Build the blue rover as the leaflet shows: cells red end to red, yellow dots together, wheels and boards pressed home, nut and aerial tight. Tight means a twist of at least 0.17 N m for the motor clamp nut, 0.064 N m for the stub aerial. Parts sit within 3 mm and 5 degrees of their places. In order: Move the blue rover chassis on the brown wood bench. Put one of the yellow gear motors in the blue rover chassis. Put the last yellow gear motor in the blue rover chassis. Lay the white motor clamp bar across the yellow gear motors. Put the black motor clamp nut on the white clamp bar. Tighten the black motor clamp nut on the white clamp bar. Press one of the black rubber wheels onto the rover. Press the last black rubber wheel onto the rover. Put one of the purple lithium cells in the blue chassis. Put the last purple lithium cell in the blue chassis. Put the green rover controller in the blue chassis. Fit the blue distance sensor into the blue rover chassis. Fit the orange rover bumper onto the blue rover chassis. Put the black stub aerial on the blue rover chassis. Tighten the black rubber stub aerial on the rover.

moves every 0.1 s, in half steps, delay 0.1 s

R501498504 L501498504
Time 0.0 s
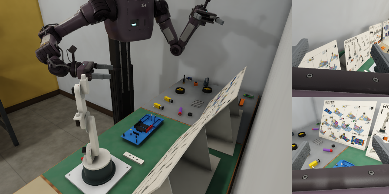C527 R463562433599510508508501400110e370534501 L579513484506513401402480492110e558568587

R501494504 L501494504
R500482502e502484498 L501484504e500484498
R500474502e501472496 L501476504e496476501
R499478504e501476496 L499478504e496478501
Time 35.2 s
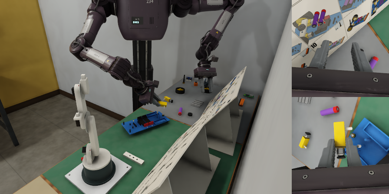C527 R517611449559573533489548413018e420545472 L582601465506582443403491477039e625494542

R496524460460448481500
R496530466462450483500e535466469
R495532473462454485500e533466469
R495530483469462488500e529474480
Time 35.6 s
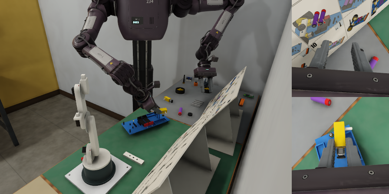C527 R517617440557575534531519407018e428539465 L582601465506582444403491477039e625494542

R497526493480472490500e526482487
R498514498489486494500e515490491
hold
L498498502
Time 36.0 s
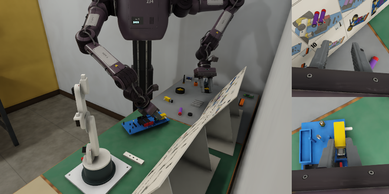C527 R517622437555577533551500414018e432534462 L582601465506582443403491477039e625494542

hold
hold
hold
R499502504500500502500
R497506505499498504500
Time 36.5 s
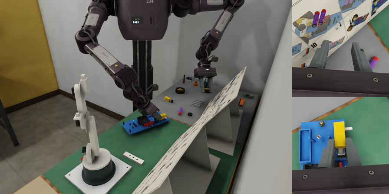C527 R517622437555577533551500414018e431534462 L582601465506582443403491477039e625493542

R496508503497498505500e511492494
R498508502497500505500e509490492
R500506502497500505500e511490494
R501502504e508494498
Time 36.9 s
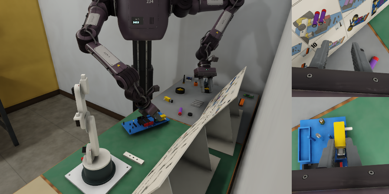C527 R517624437552579532552501414018e433533461 L582601465506582443403491477039e625494542

R501500504500500498500e506496499
R498504502501500496500e506498499
R496504503503500493500e507500497
R498504502505500493500e510500500
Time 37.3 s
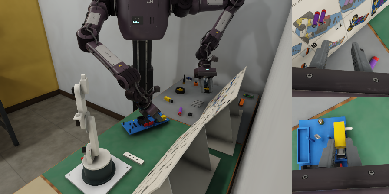C527 R517626437552579532552500414018e433532461 L582601465506582443403491477039e625494542

R496506501
R498506500e510496500
R498504502e508496498
Re506498499
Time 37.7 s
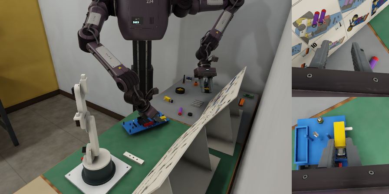C527 R517627437555577534552501414018e434532461 L582601465506582443403491477039e625493542

hold
hold
R498502502500500500500
R499500504500500500510
R499500504500500500505
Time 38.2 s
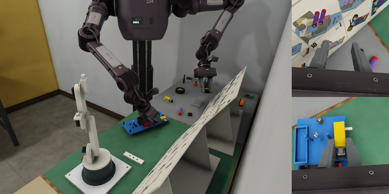C527 R517627437555576534552501414018e434532460 L582601465506582443403491477039e625494542

hold
hold
hold
hold
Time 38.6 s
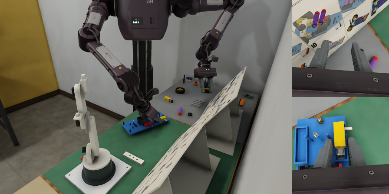C527 R517627437555576534552501414025e435532460 L582601465506582443403491477039e625494542

hold
hold
R496472503e491474485 L504490522500498498500
R493446505e470458483 L511484545501496496496
R469430518 L518488574501496496500e491460528
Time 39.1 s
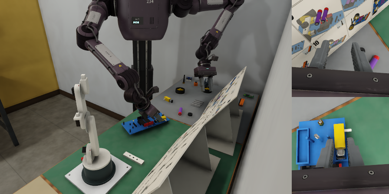C527 R517623437555576534552501415023e433530459 L583600468507582444403492476039e625492543

R458442526 L516494574499496496500
R474470515 L508496539
hold
hold
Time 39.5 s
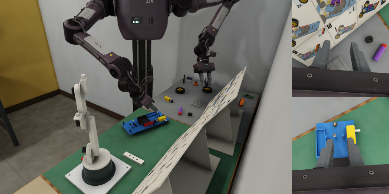C527 R511614441555576533552500414023e421523459 L585599479510582444404494474035e624485547

hold
hold
hold
R486484511
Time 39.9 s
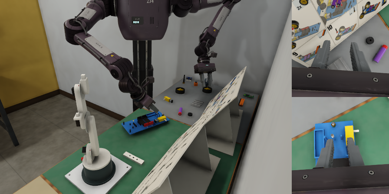C527 R512614440555576534552501414023e421523459 L586599478510582444404494474035e624485547

R471472520
R447464531
R427462545 L498498500
R415464553
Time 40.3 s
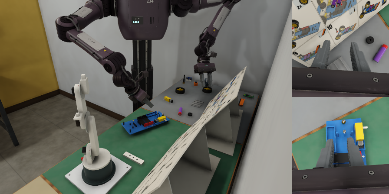C527 R503608445555577534552501414023e412521461 L586599478510582444404494474035e624485547

R411468556
R409470556
R409476556
R411482556
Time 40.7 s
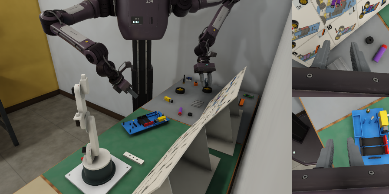C527 R483601457555577533551500414023e392515471 L586599478510582444404494474035e624485547

R418490552
R439500540
R462510526
R482508512
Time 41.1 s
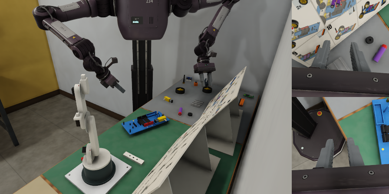C527 R468600467555576533552500414023e378511484 L585599479510582444404494474035e624485547

hold
hold
hold
hold
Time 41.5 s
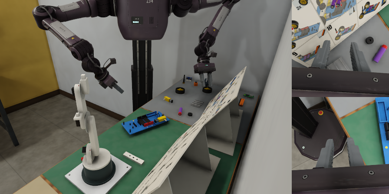C527 R466601467555576534552501414023e377511486 L586599478510582444404494474035e624485547

B501493505
B503482514
B506470523
B508459530
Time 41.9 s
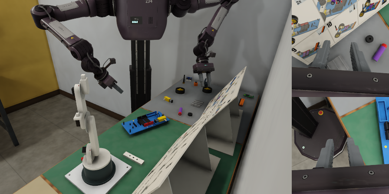C527 R465600466554577535554501416023e375511483 L584599480511582444405494471035e620485549

B510450537
B511445541
B512442544
B512443544
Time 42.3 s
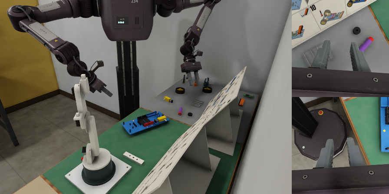C527 R451601456550576542564501423023e362510464 L567599484518582446409494460035e599485556

B511445542
B510451537
B508459532
B506469524
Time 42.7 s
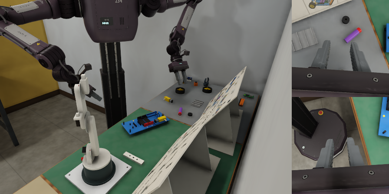C527 R440601444544576547573501431023e351511441 L552599487525582449414494449035e574485563

B503480515
B501492506
hold
hold
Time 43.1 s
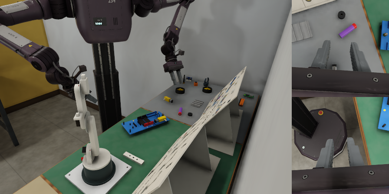C527 R437601441542576549575501434023e347511431 L547599487527582450416494445035e563485565

hold
hold
hold
R496500501
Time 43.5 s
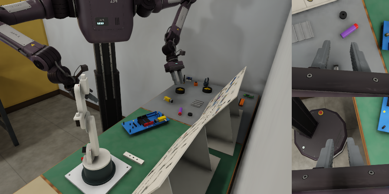C527 R438601441542576549575501434023e347511431 L548599488527582450416494446035e563485565

hold
hold
hold
L490500514500498498500
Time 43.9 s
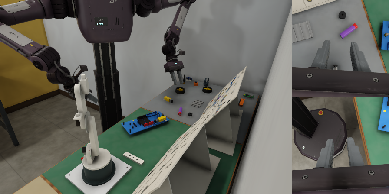C527 R437601441542576549575501434023e347511431 L548599487527582450416494446035e563485564

L477504529502498498500
L464518546502496498500
L454534560502496498500
L450546569501496496500
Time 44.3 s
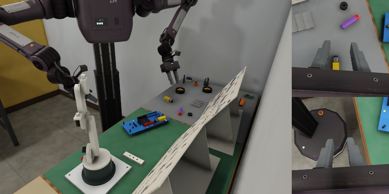C527 R437601441542576549575501434023e347511431 L542602495529582451418495444035e564488563

L450552571501494496500
L454552566501494496500
L458550557501496496500
L469542539501496496500
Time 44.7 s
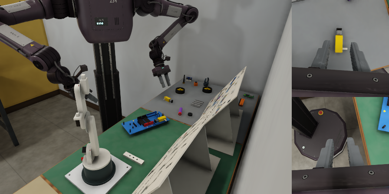C527 R437601441542576549575501434023e347511431 L531613509532582453419498441035e567508557

L482530522
L494516509
hold
hold
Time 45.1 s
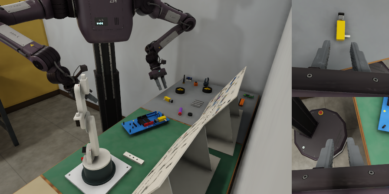C527 R437601441542576549575501434023e347511431 L528619514534582454420500440035e564520556

L498498502
hold
L500502500500498500500
L504514491500496498500
L511528482500496498500
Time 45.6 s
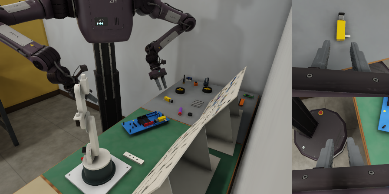C527 R437601441542576549575501434023e347511431 L528619513534582454421500439035e564521556

L514534479500496500500
L516536479
L513532481
L510526486
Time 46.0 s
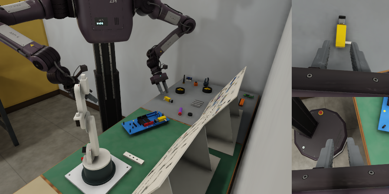C527 R437601441542576549575501434023e347511431 L531626509536582455422500437035e564524553

L505514495
hold
hold
L498498500500500500474
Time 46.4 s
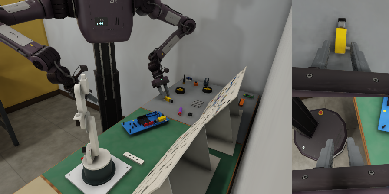C527 R437601441542576549575501434023e347511431 L533630507536582455422500437035e564525552

hold
hold
hold
hold
hold
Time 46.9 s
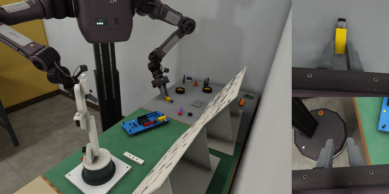C527 R437601441542576549575501434023e347511431 L533630507536582455422500437018e564525552

hold
hold
L500476502
L498452498502504500500
L491452483513526502500
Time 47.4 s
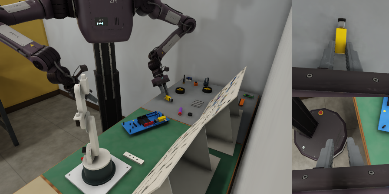C527 R437601441542576549575501434023e347511431 L533627507536582456422500437018e564523553

L483464463521550502500
L475474446522560506500
L469482437518564507500
L468488431516568507500
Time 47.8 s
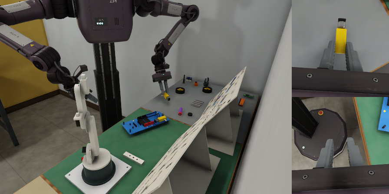C527 R437601441542576549575501434023e347511431 L529619497518589457405505470018e567508556

L467490423512570508500
L466492419508570509500
L466494417504572509500
L466498419498572511500
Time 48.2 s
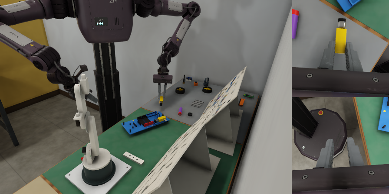C527 R437601441542576549575501434023e347511431 L522618479491592461403500523018e568505553

L466502419492570512500
L469506424486568513500
L473508434482566512500e500536437
L479510453481554510500
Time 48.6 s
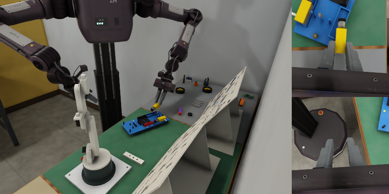C527 R437601441542576549575501434023e347511431 L515619462463587467429496570018e569515542

L487512476485538509500
L495508495491520506500
L498502500
hold
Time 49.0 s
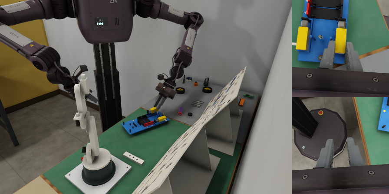C527 R437601441542576549575501434023e347511431 L513621457451582470448501586018e569519534

hold
hold
L498502500498500502500
L496506499497502505500
L496508501497502507500
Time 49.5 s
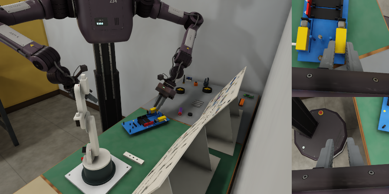C527 R437601441542576549575501434023e347511431 L513621457450581470448501586018e569519534

L498510500
L498508502498500502500
L503504504498500502500
L505502503500500500500
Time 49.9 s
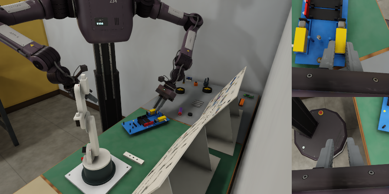C527 R437601441542576549575501434023e347511431 L512624457447579469449500586018e569520534

L500502502502500498500
L498502500503500495500
L498504500503500493500
L498506502503500493500
